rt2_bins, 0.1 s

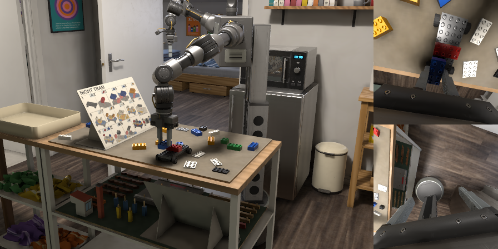R 404 -215 352, 0 0 -100, 0 -100 0, 110. L 417 732 90, 0 0 -100, -87 50 0, 31. Base. Camera 365 2262 637, -3 -96 -29, -100 3 0

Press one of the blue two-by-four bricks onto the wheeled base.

0 128 128 128 128 128 128 0 128 128 128 128 128 128 207 128 128 128
